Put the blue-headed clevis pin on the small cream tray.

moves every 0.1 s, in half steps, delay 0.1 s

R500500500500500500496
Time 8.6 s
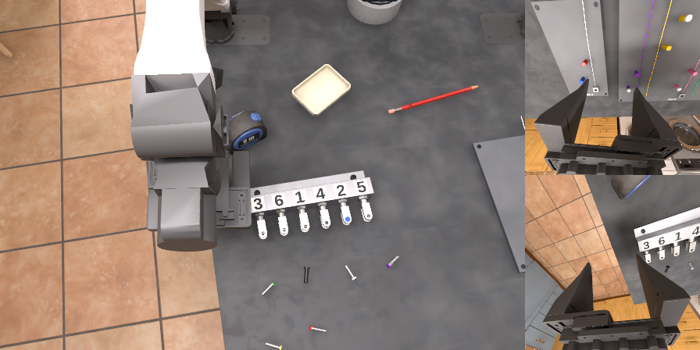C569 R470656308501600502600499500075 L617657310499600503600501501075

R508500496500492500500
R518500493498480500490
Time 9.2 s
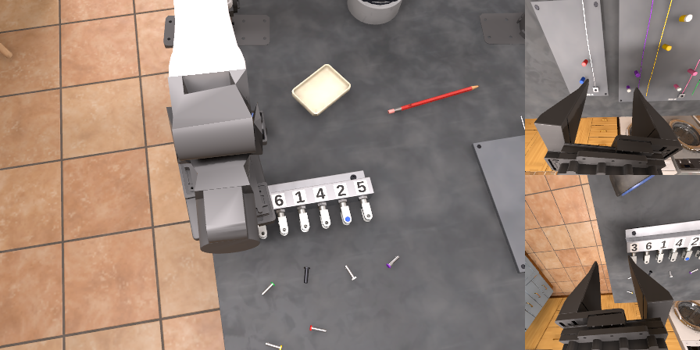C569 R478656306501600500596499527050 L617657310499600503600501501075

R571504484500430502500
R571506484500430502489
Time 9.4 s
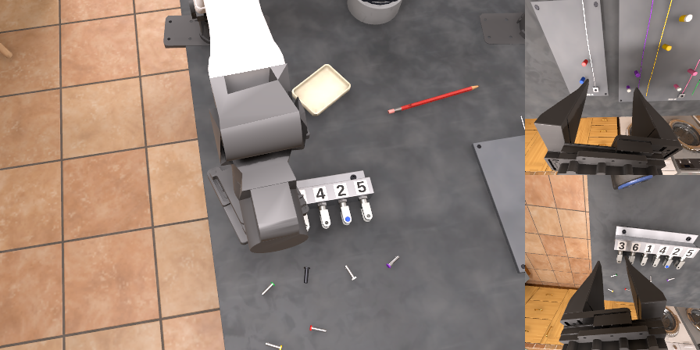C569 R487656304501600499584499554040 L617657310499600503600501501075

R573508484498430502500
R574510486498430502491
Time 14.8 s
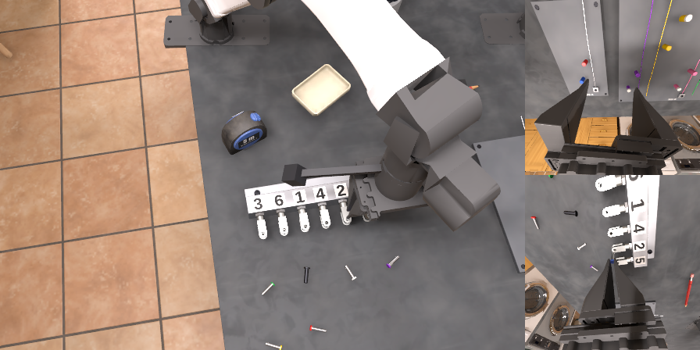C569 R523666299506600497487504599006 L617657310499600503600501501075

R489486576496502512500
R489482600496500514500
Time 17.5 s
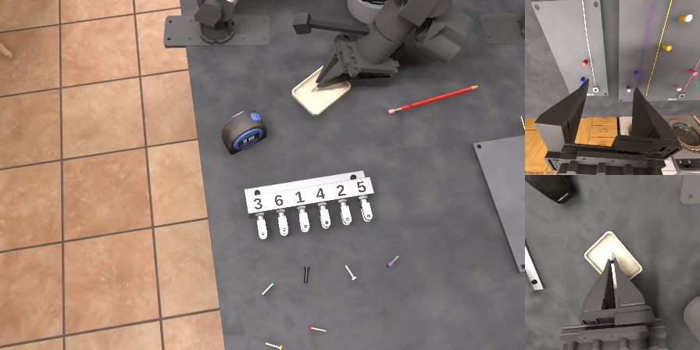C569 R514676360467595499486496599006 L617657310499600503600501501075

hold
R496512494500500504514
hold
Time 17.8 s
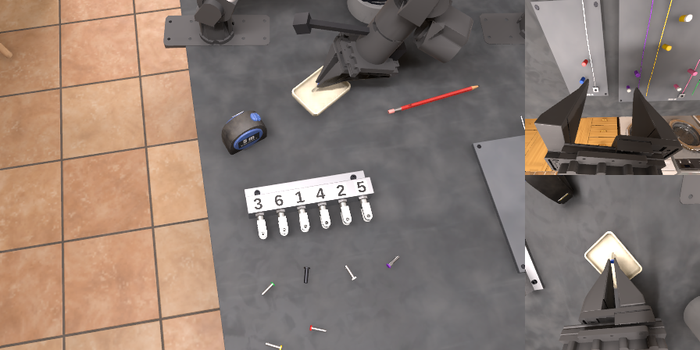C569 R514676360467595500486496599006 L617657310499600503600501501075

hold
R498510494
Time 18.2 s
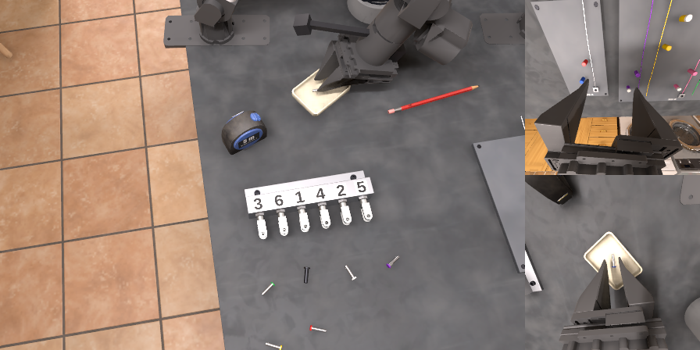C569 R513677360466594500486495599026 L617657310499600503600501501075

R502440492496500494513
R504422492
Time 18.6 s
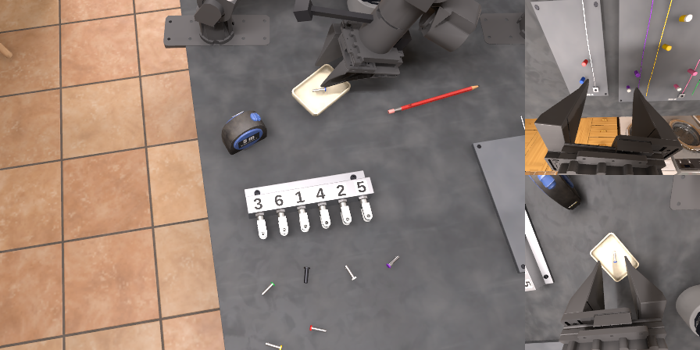C569 R514665360468595499486496599044 L617657310499600503600501501075

R496432496
R496448496
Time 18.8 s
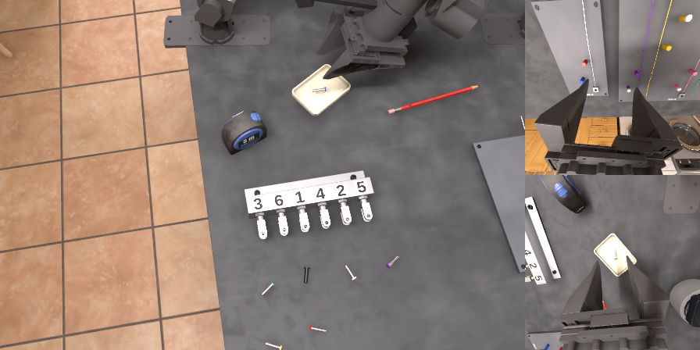C569 R513659360468595499486496599044 L617657310499600503600501501075

R498464498
hold
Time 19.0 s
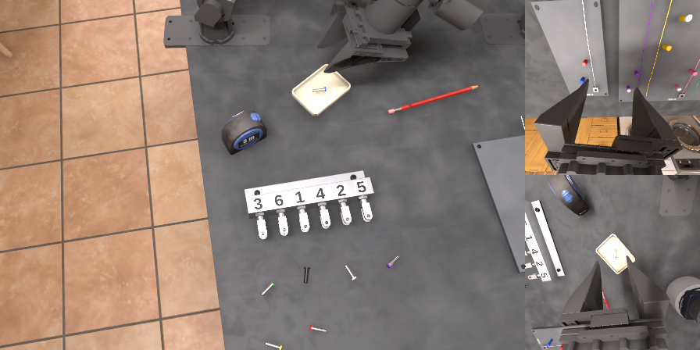C569 R513657360468595499486496599044 L617657310499600503600501501075

hold
hold
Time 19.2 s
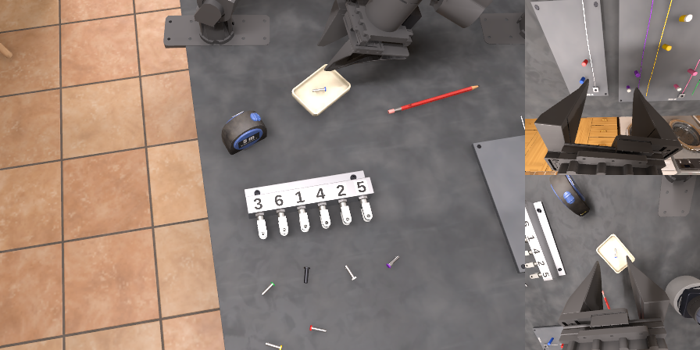C569 R513656360468595499486496599044 L617657310499600503600501501075

R498488496
hold
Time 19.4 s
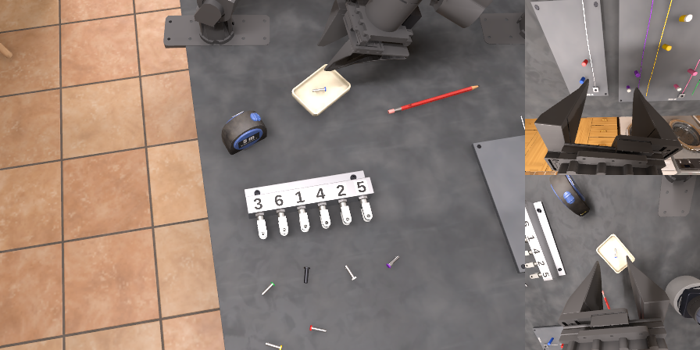C569 R513656360468595499486496599044 L617657310499600503600501501075

hold
hold
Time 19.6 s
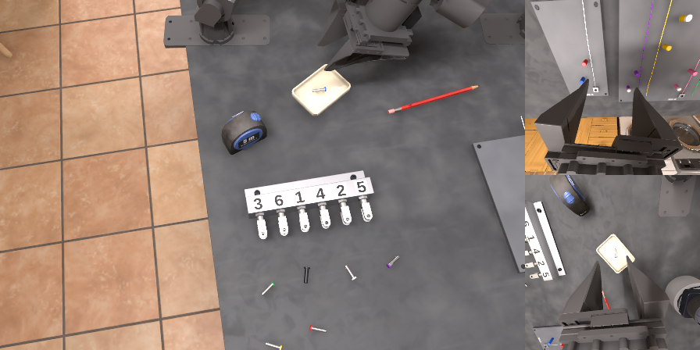C569 R513656360468595499486496599044 L617657310499600503600501501075

hold
hold
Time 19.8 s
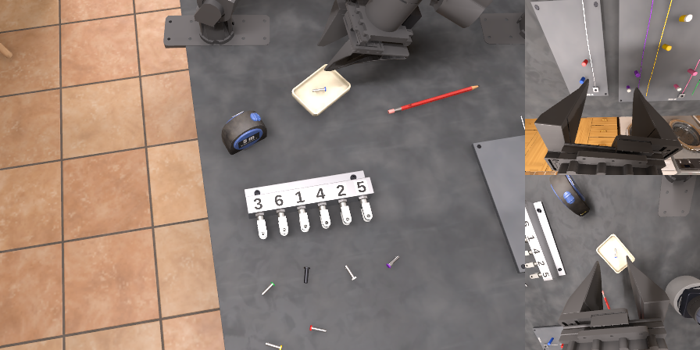C569 R513656360468595499486496599044 L617657310499600503600501501075

done
